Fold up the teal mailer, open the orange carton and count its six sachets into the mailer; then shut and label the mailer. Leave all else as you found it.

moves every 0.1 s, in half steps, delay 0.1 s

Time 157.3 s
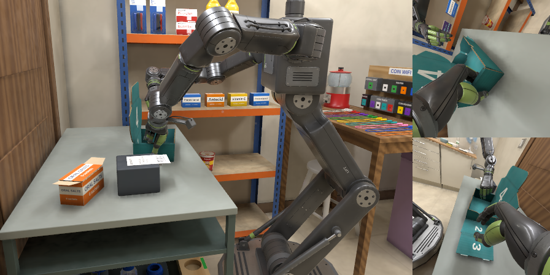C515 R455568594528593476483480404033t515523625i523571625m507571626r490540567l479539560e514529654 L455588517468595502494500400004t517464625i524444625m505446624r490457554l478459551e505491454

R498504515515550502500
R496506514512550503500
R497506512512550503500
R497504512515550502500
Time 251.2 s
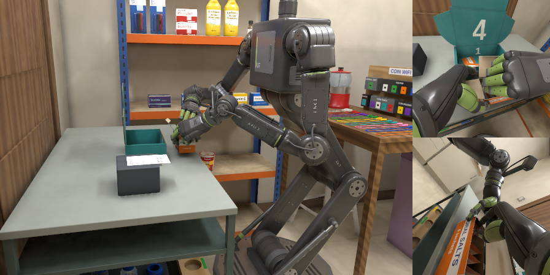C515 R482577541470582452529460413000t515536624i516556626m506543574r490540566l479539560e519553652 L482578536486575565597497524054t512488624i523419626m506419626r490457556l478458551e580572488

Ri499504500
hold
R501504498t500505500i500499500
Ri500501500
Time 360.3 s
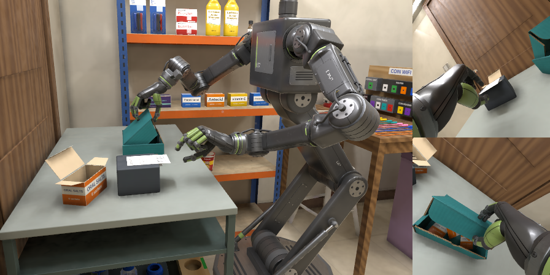C515 R444562548490599492403489477045t515518624i523577625m507578625r490541562l479540556e490540629 L483572474418553478551585514014t515474625i515433626m507456574r490460566l479460560e584537437

R507512504498500511500t500503499i500499500m500498500l500501498
R515522507494502520500t500502499m500499500r499501498
R517526506494502525500t500501500i500501500r499501500
R517526506494502525500t500501500r500500501l501499501
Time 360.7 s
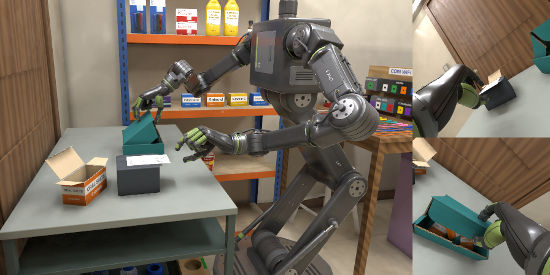C515 R446565548479597490405477479046t515517624i524577625m507578625r490541560l478541554e494544632 L483572474418553478551585514014t515474625i515433626m507456574r490460567l478461560e584537437

R516526508493502526500t500501500m500500501r500500502l501499502
R515524507494502525500r500499502
R510514504496500514500t500504500i500498500m499497500r500500501
Rt500506500i500496500m499494499r500500499l500500499
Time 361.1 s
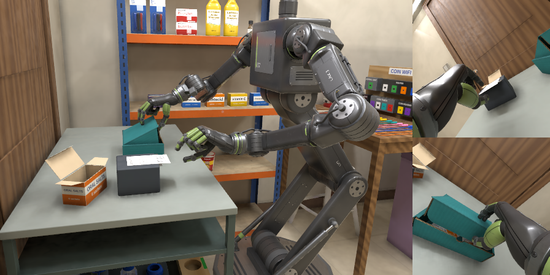C515 R449569549462591486411460481049t515516624i524579625m507581626r490541562l479540556e500549636 L483572474418553478551585514014t515474625i515433626m507456574r490460567l478461560e584537437

Rr500501498l500501498
Rt501506499
Rm500495499r500501498l500501498
Rt500504499m500496499
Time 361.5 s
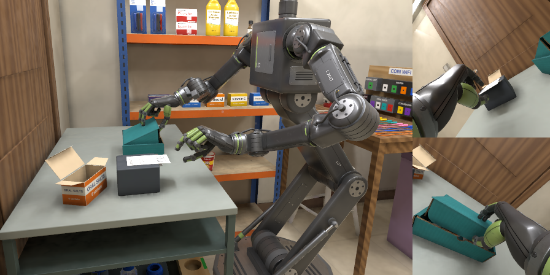C515 R448569549461591485411459481046t515517624i524577625m506580626r490541560l479541554e500549636 L483572474418553478551585514014t515474625i515433626m507456574r490460567l478461560e584537437

Rt500501500i500499500m500497500l501500500
R502504504505500489500r500499501l501499501
R505506503510500478500m500498500r500499503l500499502
R503506502511500469500t500501500l500499503e475482484
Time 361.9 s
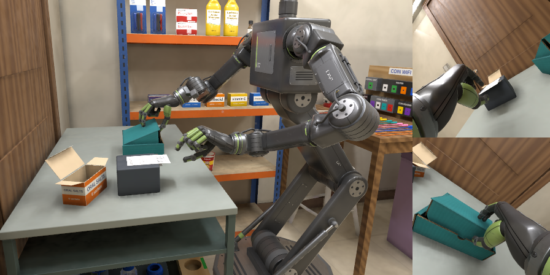C515 R449570549468594489408466479047t515517624i524578626m507580626r490541560l479540554e499548635 L483572474418553478551585514014t515474625i515433626m507456574r490460567l478461560e584537437

R503508502508500465500r500500503
R501510503509500463500i500500499
R501508503508498465500t500498500i500501500r500499503l501499503
R501506503507498471500m499497500r500499503
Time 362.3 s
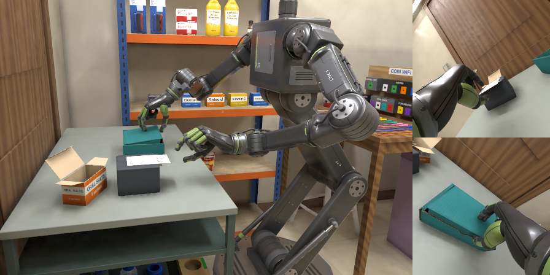C515 R450572549491599495403490478046t515517624i524577625m507580626r490541563l479540557e495545632 L483572474418553478551585514014t515474625i515433626m507456574r490460567l478461560e584537437

R502504501504500483500r500500502l500500502
Rr500500501
R503502502m500497500
R501498503
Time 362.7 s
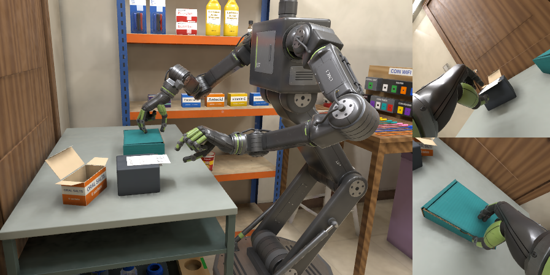C515 R450573549502600497403501477048t515516624i524578625m506579625r490540566l479539559e493543629 L483572474418553478551585514014t515474625i515433626m507456574r490460567l478461560e584537437

hold
Rm500498499
R502498501
Rm500500499
R502500501501500498500m500502501
R502506501501498491500m500502501
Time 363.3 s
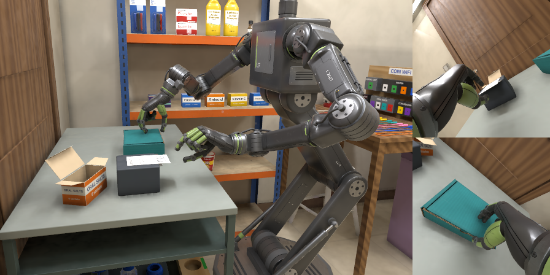C515 R450573549502600497403501477046t515516624i524578625m506576624r490540566l479539559e492543629 L483572474418553478551585514014t515474625i515433626m507456574r490460567l478461560e584537437

R502510501501498487500
Rm500502501
R504510500502500494500
hold
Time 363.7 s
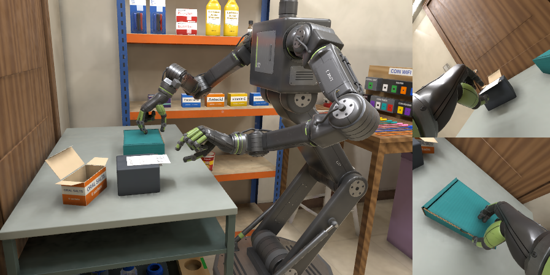C515 R450573549507600498403507477046t515516624i524578625m506576625r490540566l479539559e492543628 L483572474418553478551585514014t515474625i515433626m507456574r490460567l478461560e584537437

Rm501503501
hold
Rm501504501
R503504502 L496500500
R502486504499498497500 L477504495
R495466508497498498500m501504501 L460508491
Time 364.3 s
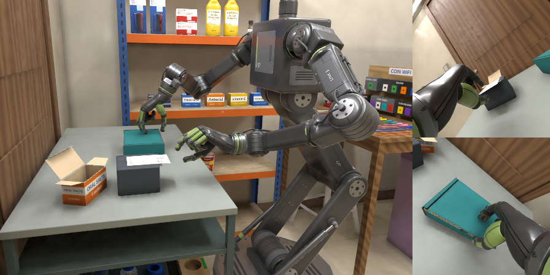C515 R450573549508600498403507477047t515516624i524578625m506577625r490540566l479539559e492543627 L483572474418553478551585514014t515474625i515433626m507456574r490460567l478461560e584538438

R483456520488500500500m500501500 L456508491
R478462526484502499500m500498500 L462504492
R486478517488502500500 L481500497
L494498501
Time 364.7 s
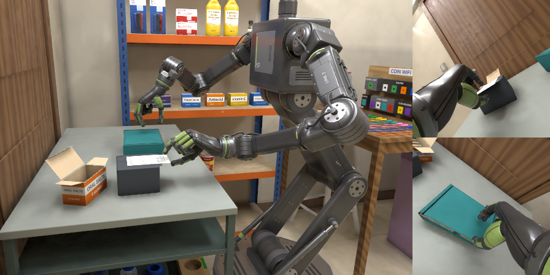C515 R447565553509599490403506477048t515516624i524578625m507579626r490540566l479539559e491540632 L473574471418553478551585514014t515474625i515433626m507456574r490460567l478461560e579541440

R502498501
hold
hold
R479488525486500500500t500502500i500497500m500497500 Lt500497500i500504500
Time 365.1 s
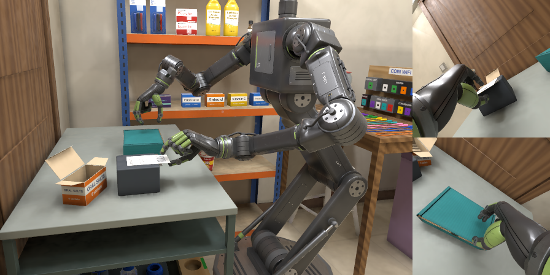C515 R447565553509599489403506476047t515516624i524578625m507578626r490540566l479539559e491540632 L473574471418553478551585514014t515474625i515433626m507456574r490460567l478461560e579541440

R455476547469500499500t500505500i500495500m500494500 Lt500494500i500506500
R447470556464502501500i500495500 L502496504i500506500
R451472554467502500500t500504500i500495500m500495500 Lt499495500i500507500
R470482533478502500500t500504500 Lt500495500i501507500
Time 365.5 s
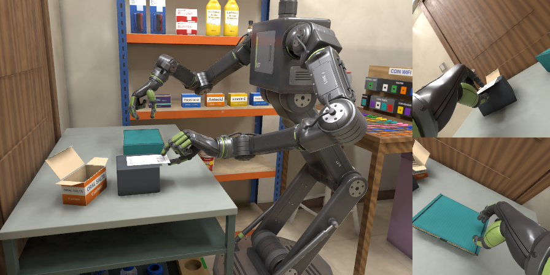C515 R437560561509595469403501476038t515520624i524573625m507572626r490540566l479539559e497539645 L473574471418553478551585514006t515468625i516439626m507456574r490460567l478461560e579541440

Rt500501500i500499500 Lt500495500i501507500
Rt500506499i500497499m499496499r500500499l500500499 Lt500495500i501507500
Rt500501500i500498500m500499500r499500500l501500500 Lt500495500i501505499
Rt500505499i500496499m500497499r500500499l500500499 Lt499495500i500503499
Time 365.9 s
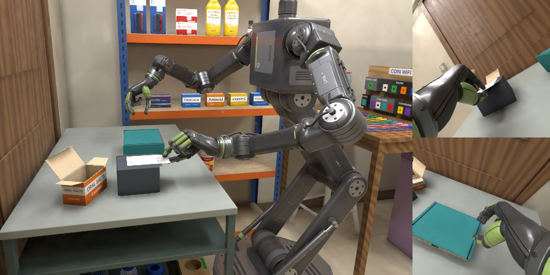C515 R435559563509592463403500477032t515523624i524570625m507570625r490540566l479539559e497539646 L473574471418553478551585514000t515464625i516446626m507456574r490460567l478461560e579541440

Rt500499500i500501500m500502500r500500501l500500501 Lt500496499i501505499r500500499
L500496500t501492497i501508498m500500498r500500497l501499498
Rt500498501 L498476499t501490496i501509497m500500497
L494454498t501489496i502510496m500500497r500500497l501499497
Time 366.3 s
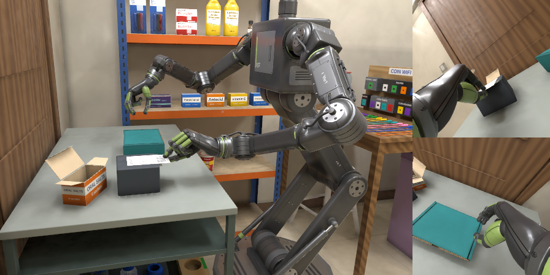C515 R435559563509593463403500477031t515524624i524569625m506570625r490540566l478539560e497539646 L473573471418553478551585514000t515462625i517449625m507456573r490460565l479461559e579540439

L489444498m500500497r500500497
L488440497m500500497r500500497l500500498
L487438499500502496500m500500497r500500497l500500498e489470481
L486434496502500489500e485462479
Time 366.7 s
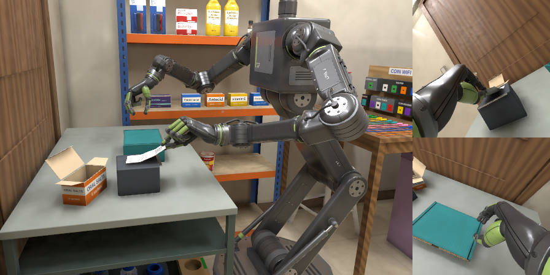C515 R435559563509593463403500477032t515523625i524570625m506570625r490540566l478539560e497539646 L470561471419554478552584514000t516461624i518451625m507456569r490460561l479460556e578535436

L482426495505500477500i500506498m500500497r500500497l500499498e480452475
L479422499507504467500
L482436513509512460500m500500497r500499497l500499498
L486454526509520460500
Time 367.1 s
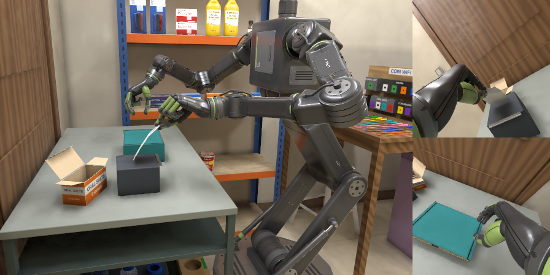C515 R435559563509593463403500477032t515524625i524570625m506570625r490540566l478539560e497539646 L466546470430569482568572516000t515461624i517450625m507456566r490460558l478459553e573524430

L488470533509524460500t502491497i501508497m500499498l500499498
L488478537506528461500m500499498r499499499
L487482539508530462500
L486482541507530464500
